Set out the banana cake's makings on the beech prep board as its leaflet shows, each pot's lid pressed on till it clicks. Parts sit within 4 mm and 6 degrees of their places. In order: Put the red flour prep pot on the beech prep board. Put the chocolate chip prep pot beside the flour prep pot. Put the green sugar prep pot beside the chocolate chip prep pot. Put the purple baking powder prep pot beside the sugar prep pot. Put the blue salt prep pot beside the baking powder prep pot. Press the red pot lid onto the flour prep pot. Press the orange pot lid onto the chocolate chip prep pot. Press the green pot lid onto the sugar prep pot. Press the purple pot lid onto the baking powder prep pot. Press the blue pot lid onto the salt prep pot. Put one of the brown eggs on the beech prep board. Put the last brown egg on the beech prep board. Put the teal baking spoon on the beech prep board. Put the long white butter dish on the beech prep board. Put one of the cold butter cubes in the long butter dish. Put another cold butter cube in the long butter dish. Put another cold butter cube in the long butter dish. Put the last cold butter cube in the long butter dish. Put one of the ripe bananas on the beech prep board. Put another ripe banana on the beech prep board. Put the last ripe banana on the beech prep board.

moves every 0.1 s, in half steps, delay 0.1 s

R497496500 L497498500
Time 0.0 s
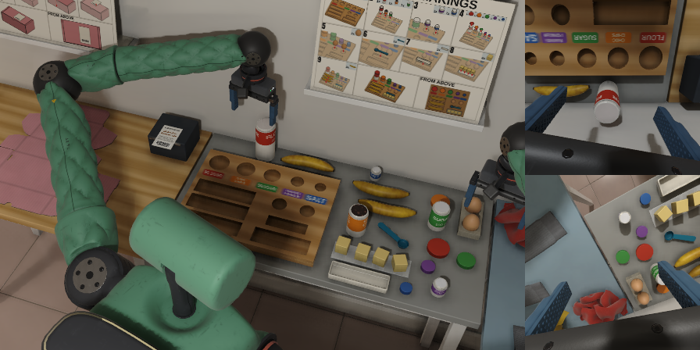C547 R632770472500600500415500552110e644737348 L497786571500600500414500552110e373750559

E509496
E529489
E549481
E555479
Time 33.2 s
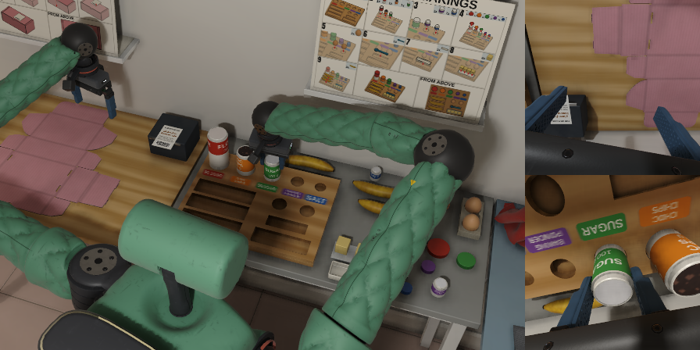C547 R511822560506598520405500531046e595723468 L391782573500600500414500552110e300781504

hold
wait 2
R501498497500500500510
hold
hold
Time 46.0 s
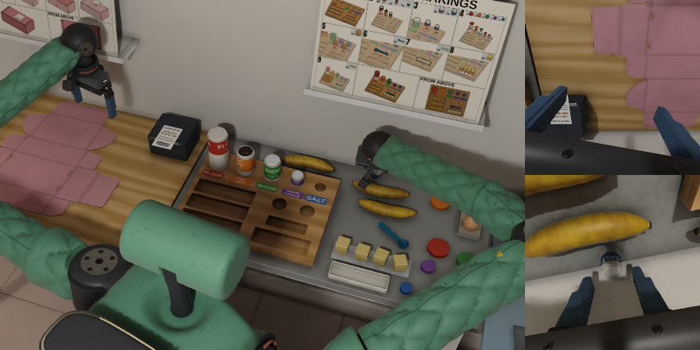C547 R586826561515585550404500529049e637742428 L391782573500600500414500552110e300781504

hold
R502502499
R504508505
R504516509
R504522513
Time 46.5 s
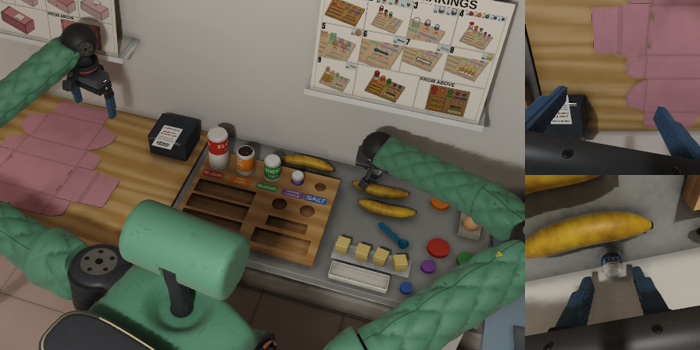C547 R586827562515585550404500529049e637743428 L391782573500600500414500552110e300781504

R505528515
R505528515e493518528
R505518511e493512523
R503508505e495512518
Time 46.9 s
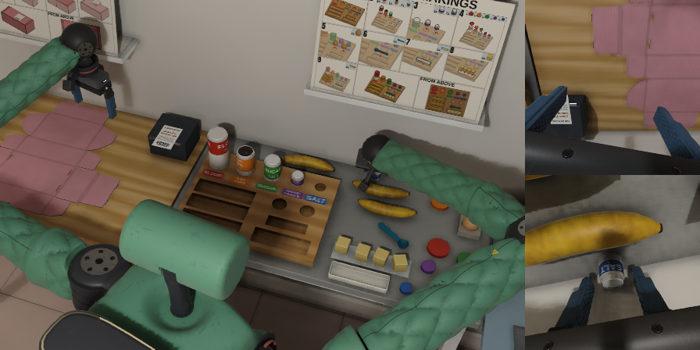C547 R587833566515585550404500529049e636746432 L391782573500600500414500552110e300781504

Re497510512
hold
R501496497501500502460
R501498497501500502460
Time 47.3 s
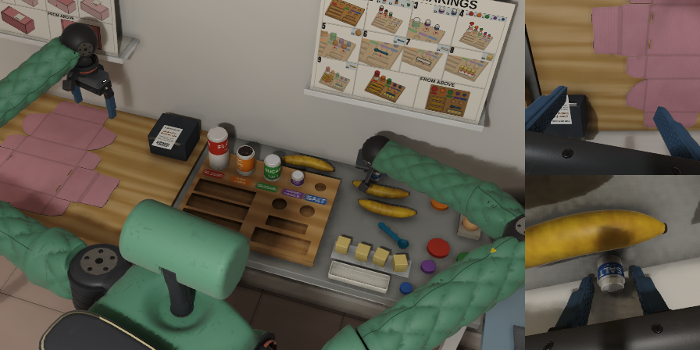C547 R587834567515585550404500529049e636747433 L391782573500600500414500552110e300781504

R501498497500500500460
R499498498500500500490
R499498498502500499490
R501498497502500499490
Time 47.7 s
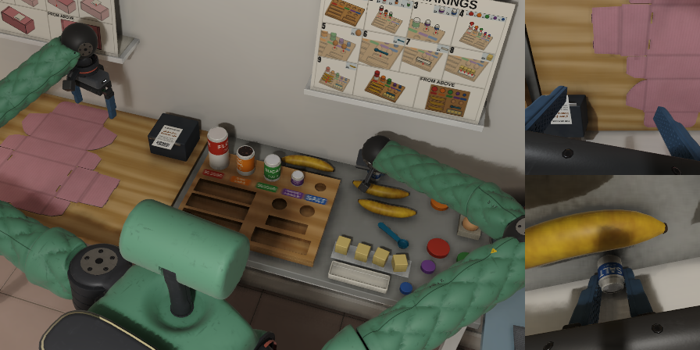C547 R587835567515585550404500529029e636747433 L391782573500600500414500552110e300781504

R501498497500500500500
hold
hold
hold
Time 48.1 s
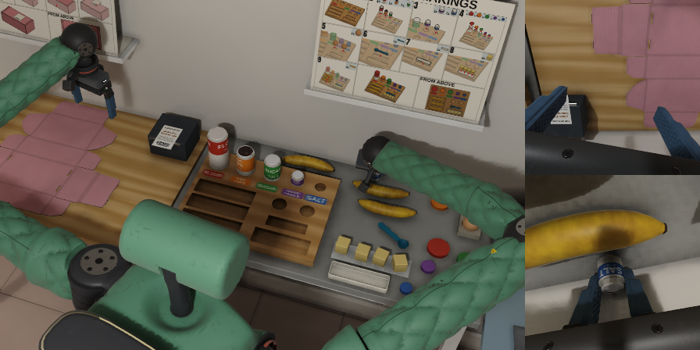C547 R587834567515585551404500529029e636747433 L391782573500600500414500552110e300781504

hold
R501488497
R499476498
R488466494e490484507
R473460491
R448454485500502500500
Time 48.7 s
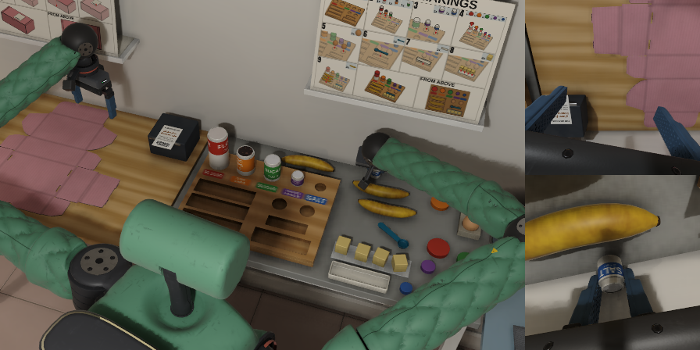C547 R586831566515585551404500529029e636745432 L391782573500600500414500552110e300781504

R427456477
R411464467e475470526
R406476461500502500500e472470529
R403486456e471476532
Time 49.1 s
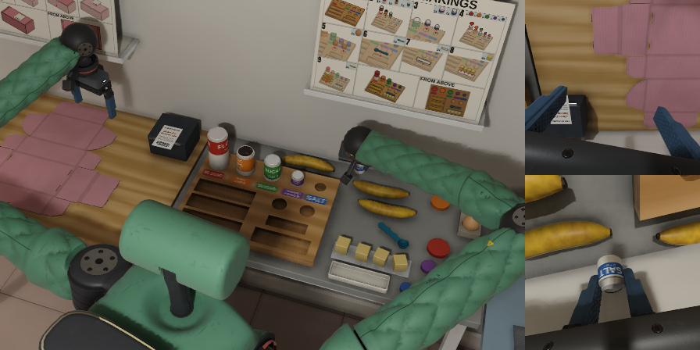C547 R571822562515585551404500530029e632738434 L391782573500600500414500552110e300781504

R408496458e473486535
R424510463e475496536
R439520470e478502537
R462522481
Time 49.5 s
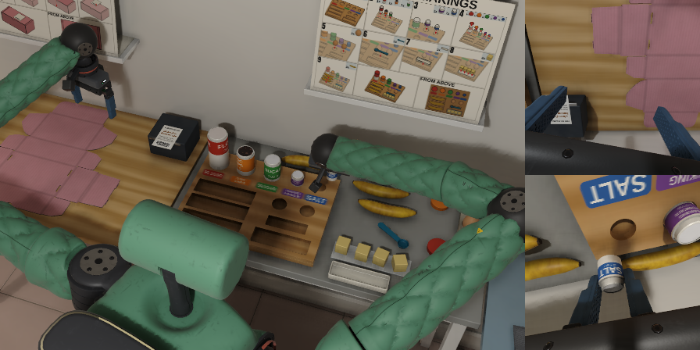C547 R552822553516585550405500531029e627734440 L391782573500600500414500552110e300781504

R479516488
R490508494
hold
hold
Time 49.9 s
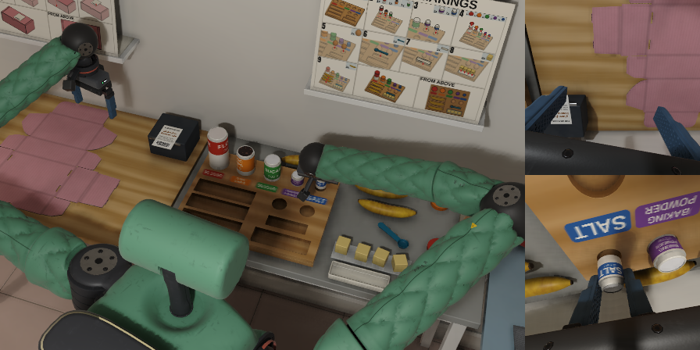C547 R546826551516585550405500530029e625735443 L391782573500600500414500552110e300781504

hold
R501500497
R501506497
R501512497502502499500
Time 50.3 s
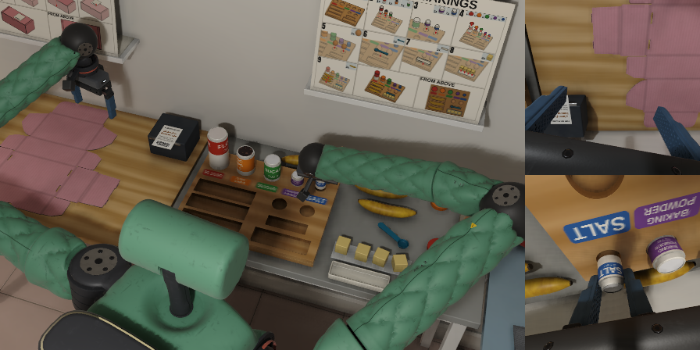C547 R546826551516585550405500530029e625735443 L391782573500600500414500552110e300781504

R501516497
R501514497500500500500
R501508497
R501502497
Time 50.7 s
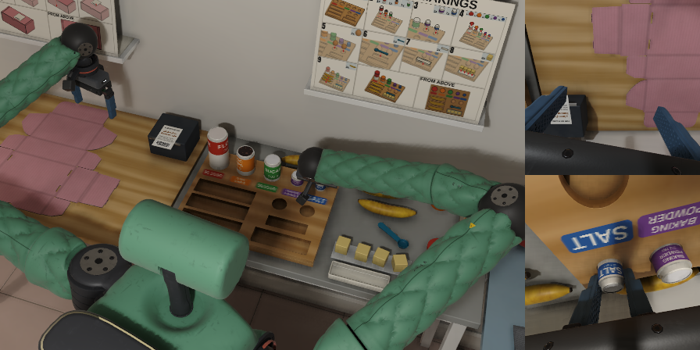C547 R546830551516585550405500531029e625737445 L391782573500600500414500552110e300781504

hold
hold
R501498497500500500511
hold
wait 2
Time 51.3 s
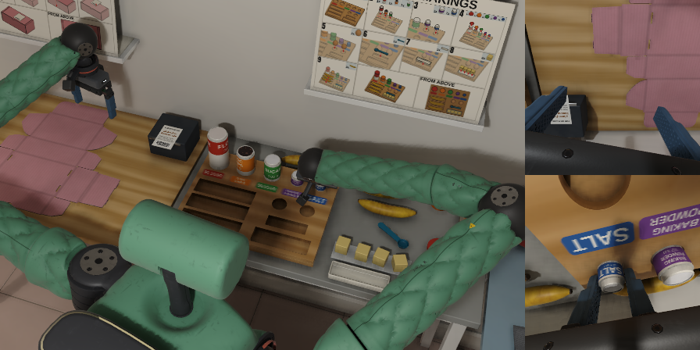C547 R546830551516585550405500531039e625737445 L391782573500600500414500552110e300781504

R500496496
R498490492
R497480488
R496470482e495482494
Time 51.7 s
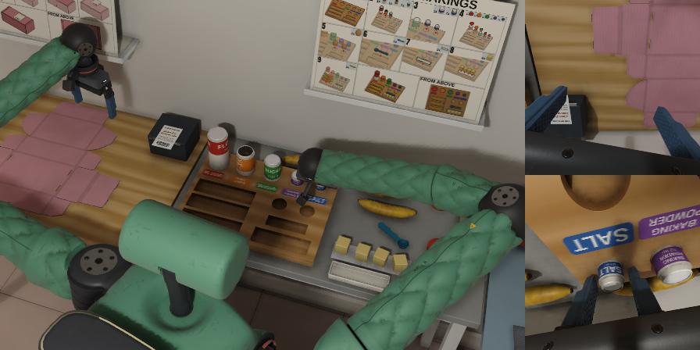C547 R546829550516585550405500531040e625737444 L391782573500600500414500552110e300781504

R497462475498498501500
R505464469496496500500
R518474464490492498537
R541482456486490498500
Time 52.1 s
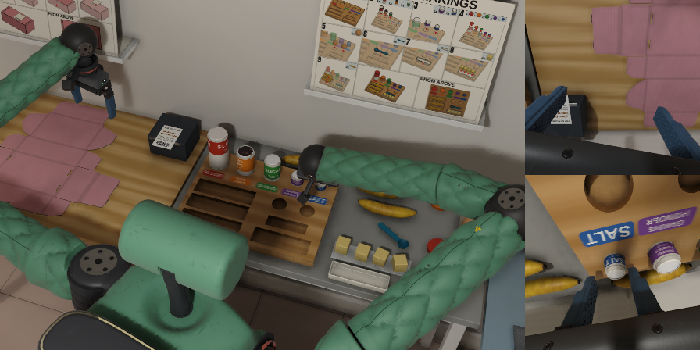C547 R546822544516586549404501529040e626732439 L391782573500600500414500552110e300781504

R562490448484488499500e532500442
R578498445484486499500e537508433
R584502444482484500500e539516430
R588506444479484499500e539524430
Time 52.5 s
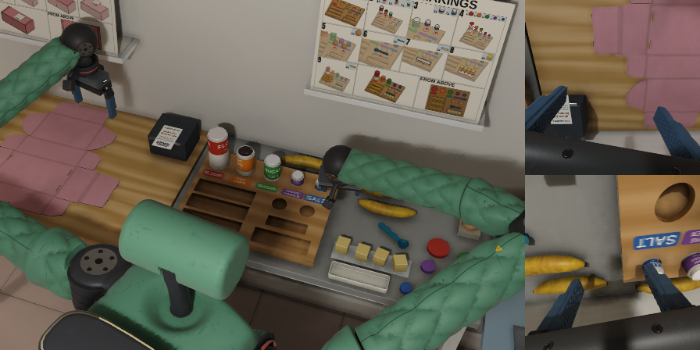C547 R560821534512591539402505519077e634732425 L391782573500600500414500552110e300781504

R588508447481484498500e535526434
R588512449482484500500e531528436
R589510450482484500500e530528437
R591510449482484500500e525528441
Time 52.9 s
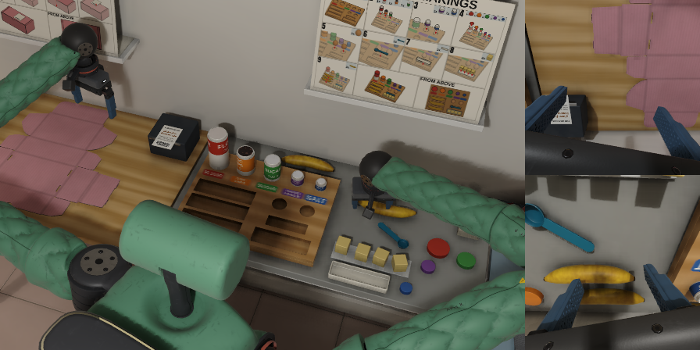C547 R580824522508596527400507505077e642737408 L391782573500600500414500552110e300781504

R588510449481484502500e522528445
R590510448481484502500e520530448
R590510448483484502500e516526450
R588512449483484502500e515526453
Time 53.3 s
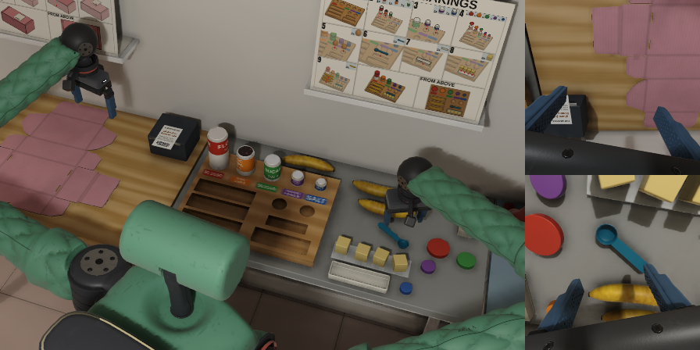C547 R600826512504599515401506491077e648743393 L391782573500600500414500552110e300781504

R585510450484486503500e510522462
R572514456486488502500
R557516466487488502500
R538514477492492502500
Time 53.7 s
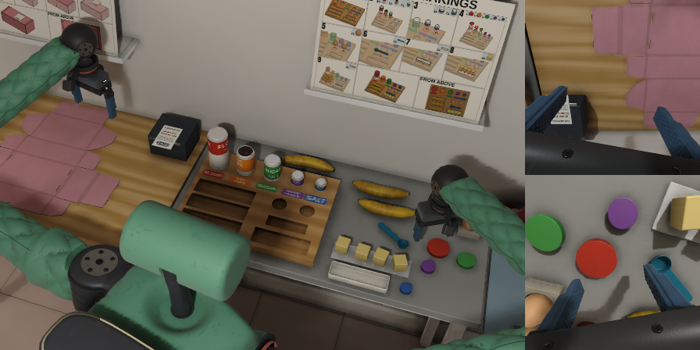C547 R617830502501600504402502480077e651748381 L391782573500600500414500552110e300781504

R520510486496496502500
R509504491
hold
R501498497499500498500
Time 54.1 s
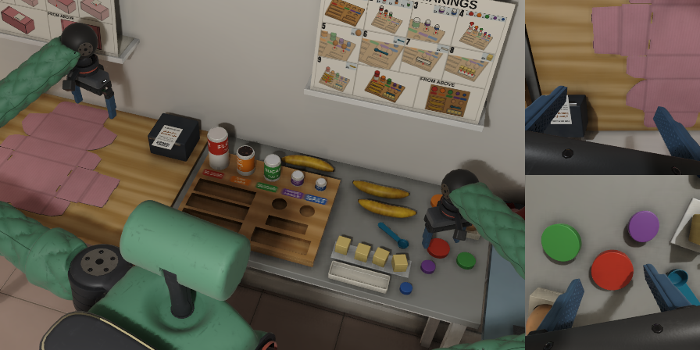C547 R621832500500600501403500477077e652751379 L391782573500600500414500552110e300781504

hold
hold
R500504500
R500512500
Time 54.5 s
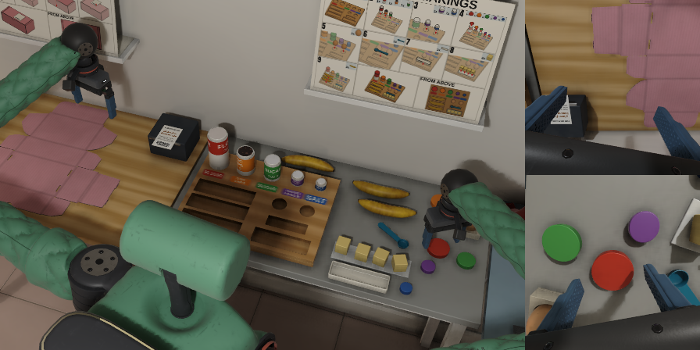C547 R621832500500600500403500477077e652751379 L391782573500600500414500552110e300781504

R502520499
R502528499e501504515
R501524497
R499514498
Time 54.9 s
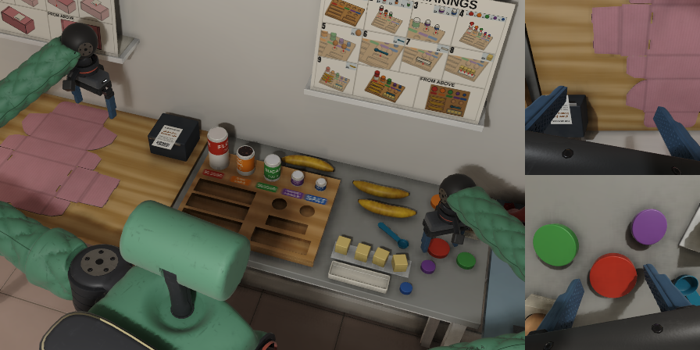C547 R621838500500600500403500477077e652752381 L391782573500600500414500552110e300781504

R499506498
hold
R501498497
R501498497500500500460
R501498497500500500460
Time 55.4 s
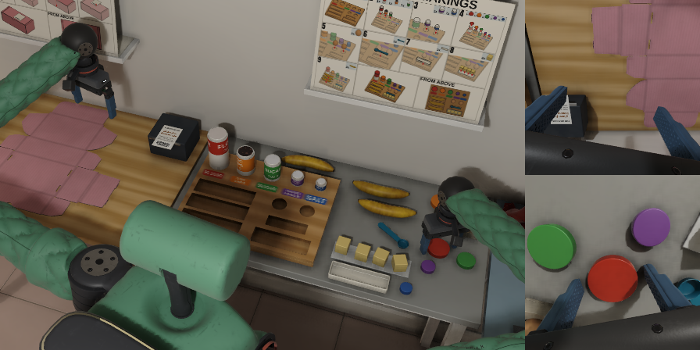C547 R621839500500600500403500477077e652753381 L391782573500600500414500552110e300781504

R501498497500500500460
R501498497500500500460
R499498498500500500490
R499498498500500500490
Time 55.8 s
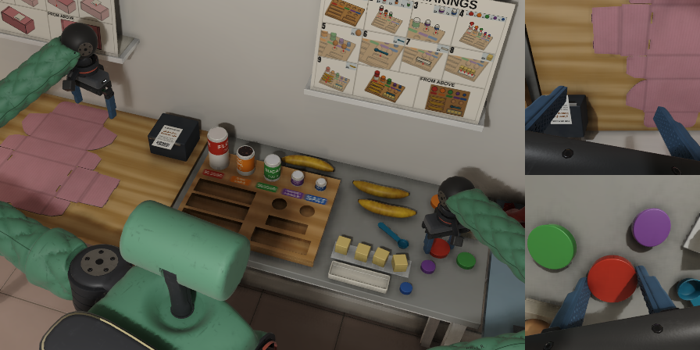C547 R621839500500600500403500477058e652753381 L391782573500600500414500552110e300781504

R501498497500500500490
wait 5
R499488498
R497476499
R488466503
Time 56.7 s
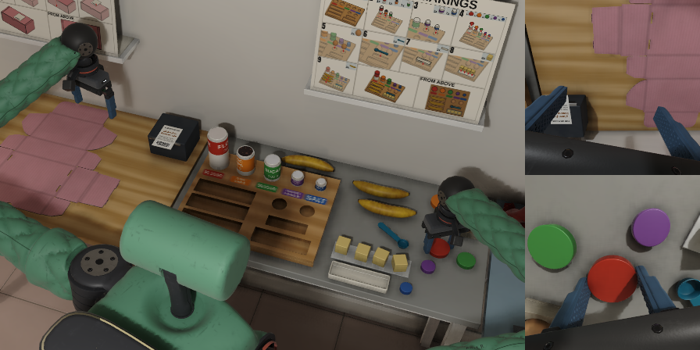C547 R621838500500600500403500477058e652752381 L391782573500600500414500552110e300781504

R471464509
R449466523e491478542
R427468533e487470560
R412470538e482466573
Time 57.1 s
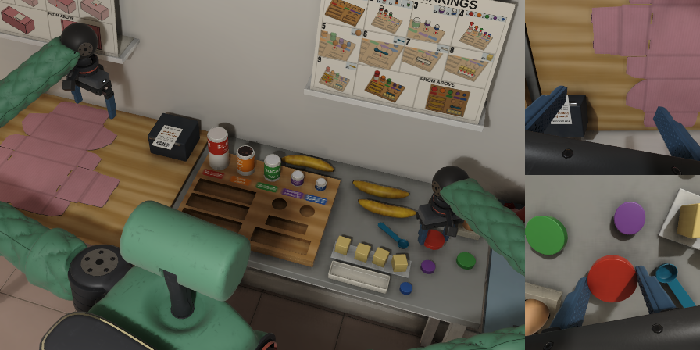C547 R615831503501600500403501477058e651749385 L391782572500600500414500552110e300781504

R405472542e478468579
R405476542503502501500e476474583
R405478542e472474585
R405476543e467472587
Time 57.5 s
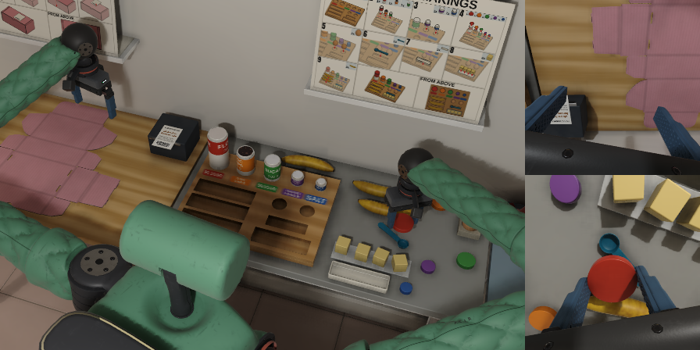C547 R594826512501600500403501478058e646741401 L391782573500600500414500552110e300781504

R403474542e463474589
R401472543e458474589
R405472542e457474585
R405470542e452476585
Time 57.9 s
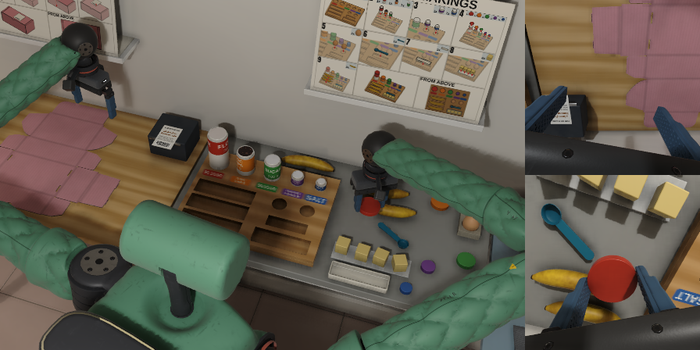C547 R573821522501600501403501478058e638734418 L391782573500600500414500552110e300781504

R405468543503500501500e448478585
R403470542e445480584
R405470542e442482583
R406470541e439484581
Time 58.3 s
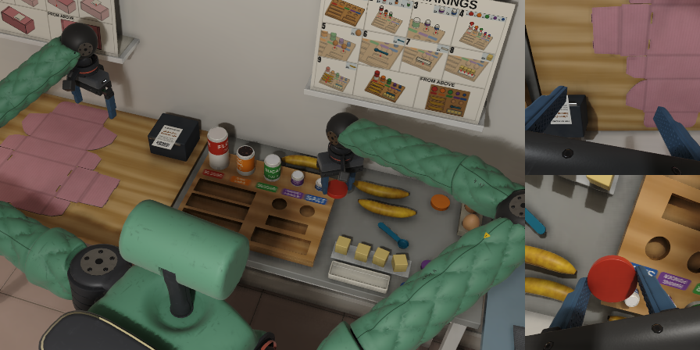C547 R551815532501600501402501478058e627728435 L391782573500600500414500552110e300781504

R407470542e435486578
R407472542e431488578
R404470544e426488578
R405470543
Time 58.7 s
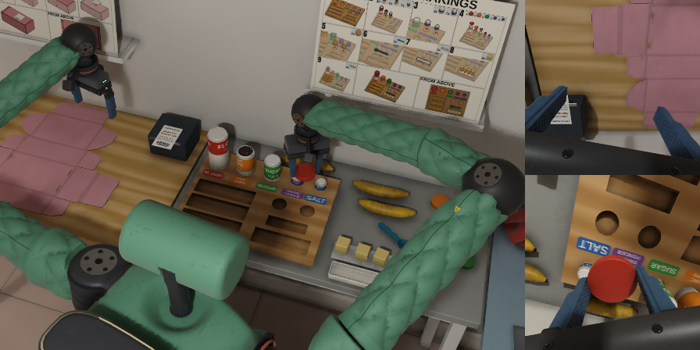C547 R530809542501600501402501478058e613723450 L391782573500600500414500552110e300781504

R405472543
R408472544e418496570
R405472548500502500500e411496569
R406472550e411502569
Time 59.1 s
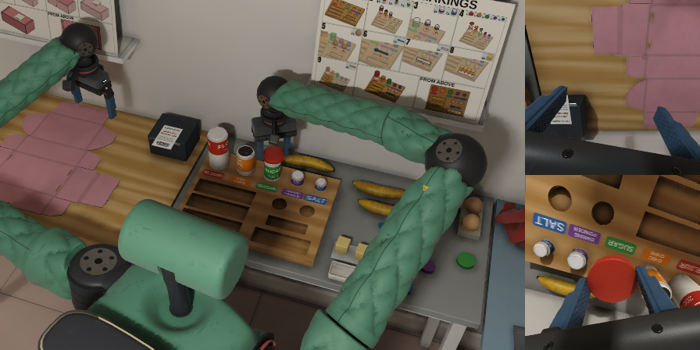C547 R509803552501600501402501478058e596720464 L391782573500600500414500552110e300781504

R406476550e410510568
R406480550e407514565
R410488548501500502500e408520562
R421498543e415524559
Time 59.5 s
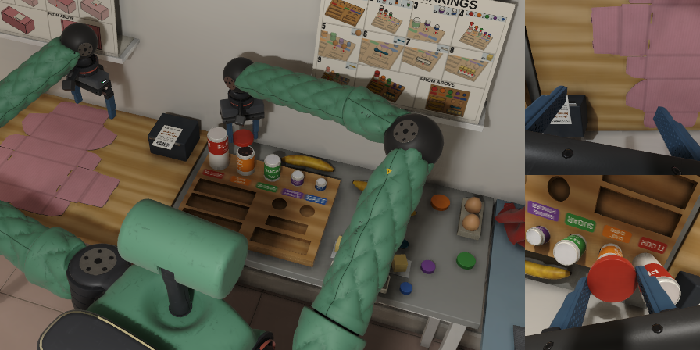C547 R488798564501600501402501479058e578720477 L391782573500600500414500552110e300781504

R439508534500500500500e430526547
R459512522
R477512511
hold
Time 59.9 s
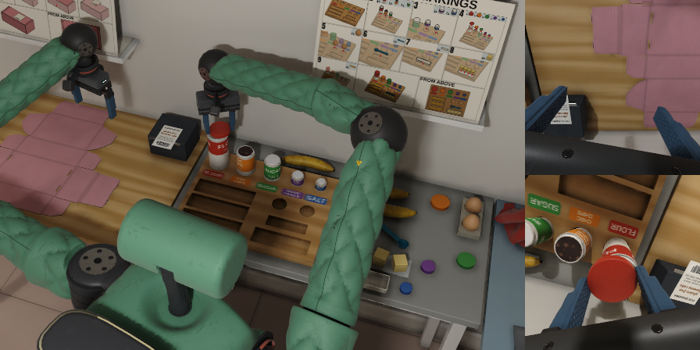C547 R473800572501600500402501479058e564723485 L391782573500600500414500552110e301781505

hold
R500496496
hold
hold
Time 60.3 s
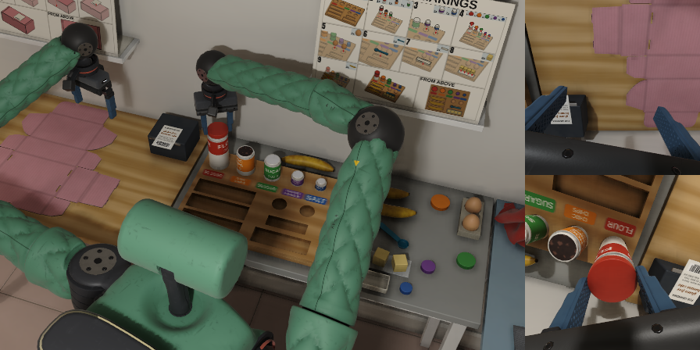C547 R472801572501600500402501479058e563724486 L391782573500600500414500552110e300781505

R499500498
R499502498501500502500
R501506497
R500508496
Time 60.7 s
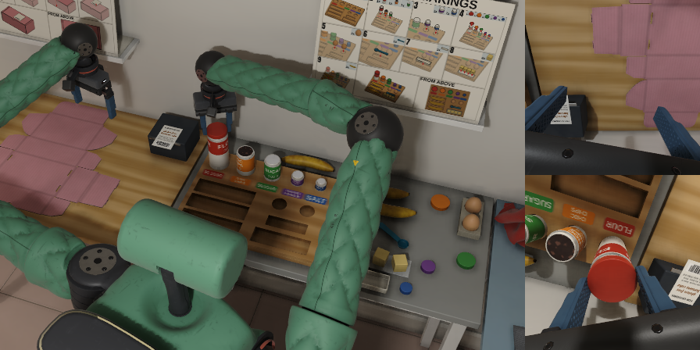C547 R472802572500600500402500479058e563724486 L391782573500600500414500552110e300781505

R500506496
R501502497
hold
hold
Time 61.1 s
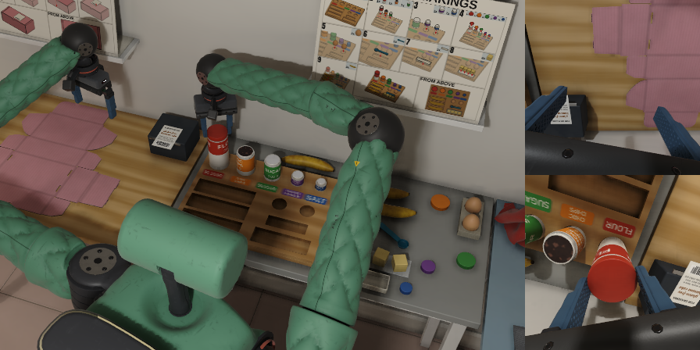C547 R472803572500600500402500479058e564725486 L391782573500600500414500552110e300781505

hold
R501502497
R501510497
R500512496
R501516497
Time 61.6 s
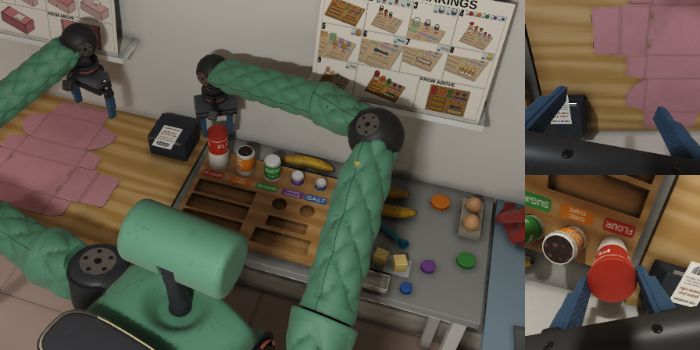C547 R472804572500600501402500479058e564726487 L391782573500600500414500552110e300781505

R499516498
hold
R500510496
R500504496e490506507
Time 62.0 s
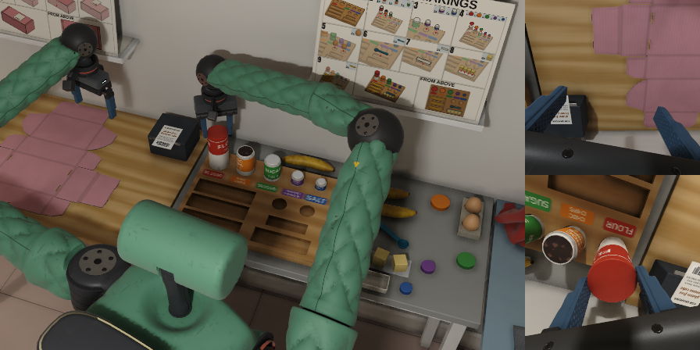C547 R472804572500600501402500479058e563726487 L391782573500600500414500552110e301781505

R500498496
R500492496
hold
hold
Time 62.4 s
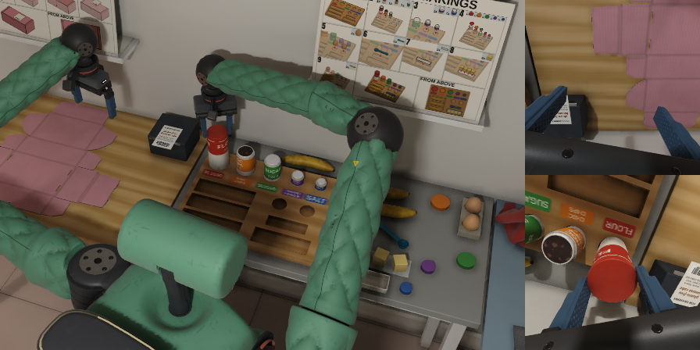C547 R472804572500600500402500479058e563725486 L391782573500600500414500552110e300781505

hold
hold
hold
R499498498
R499500498502500499510
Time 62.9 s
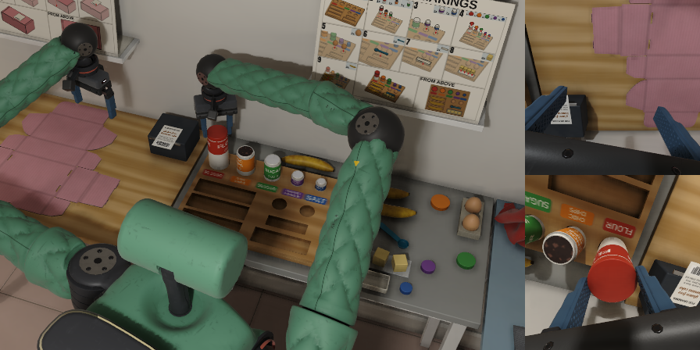C547 R472804572500600500402500479058e563725486 L391782573500600500414500552110e300781504

R501498497
hold
hold
R501496497
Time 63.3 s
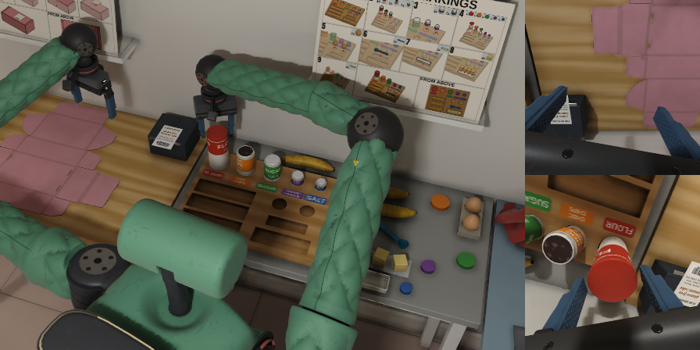C547 R472804572500600501402501479068e563725486 L391782573500600500414500552110e300781504

R501488497
R500476496
R504468494
R511464490501500502500
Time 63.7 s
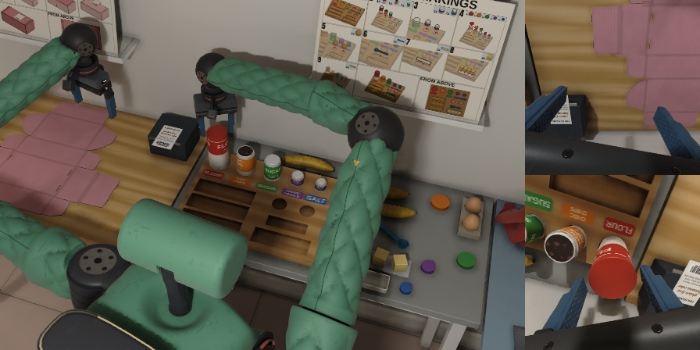C547 R472802572500600501402501479068e563724486 L391782573500600500414500552110e300781505

R529470482504500503500e519492489
R548480470505500502503e538490477
R569490458505500502500e562494468
R584500448504500503500e578500460
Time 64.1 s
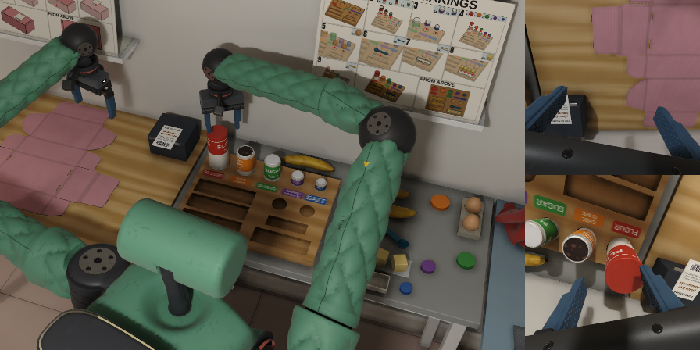C547 R478796569499600503402500479068e570720481 L391782573500600500414500552110e301781505

R592508447504500505500e584504453
R595512448505500502500e583510451
R597514453505498502500e582516449
R598518455504498503500e579520451
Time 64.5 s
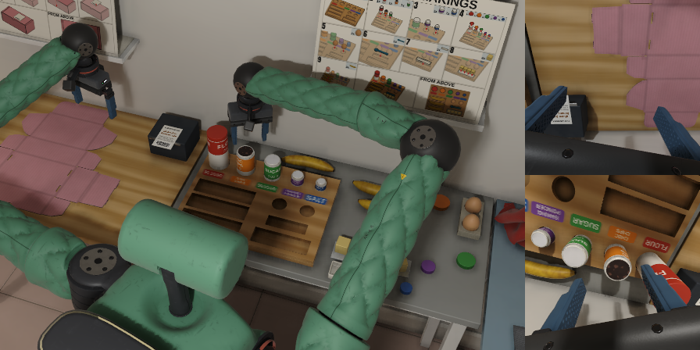C547 R497798558497600507402499479071e590719468 L391782573500600500414500552110e300781504

R598520459e574524451
R600520463503500501500e571526450
R599522466504500503500e567528450
R602522468e567530446
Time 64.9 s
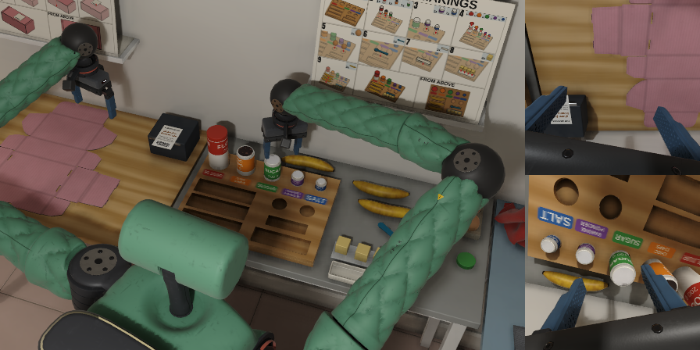C547 R519803550495599510403497478071e608722455 L391782573500600500414500552110e300781504

R602522468503500501500e563532445
R602522467504500500500e561534442
R601522465507500501500e560534436
R600524463509500500500e557534430
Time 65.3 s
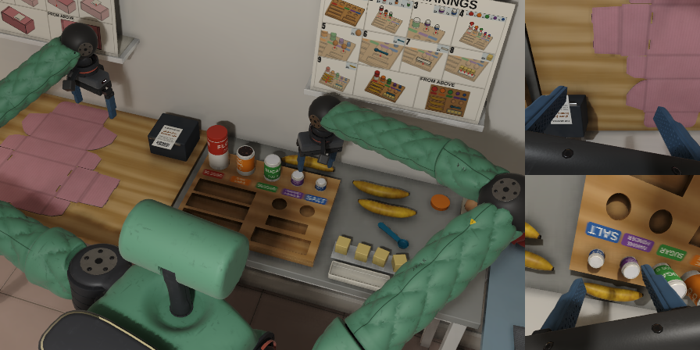C547 R542808543494599513403497478071e624728440 L391782573500600500414500552110e300781504

R598524459509500500500e554534427
R599524457509500500500e552536424
R598526459509500500500e549538423
R599526461511500499500e545540423
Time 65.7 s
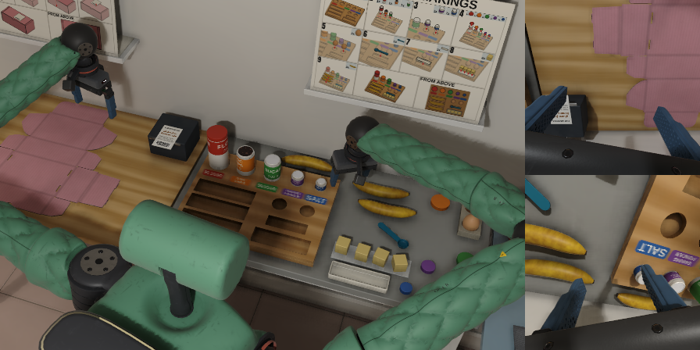C547 R564814535493598520403497477071e637735421 L391782573500600500414500552110e300781504

R601526465509500500500e540542425
R601522471506500499500e534542433
R604522481506500499500e527540445
R607522491504500498500e520536459
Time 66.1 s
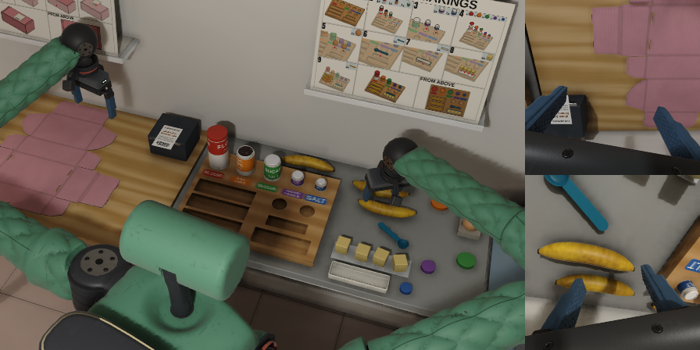C547 R586820528493596526403499477071e646744403 L391782573500600500414500552110e300781504

R607522502e513532481
R604522512496500497500e508526498
R603520524495500498500e502522519
R597520531495500498500e499518534
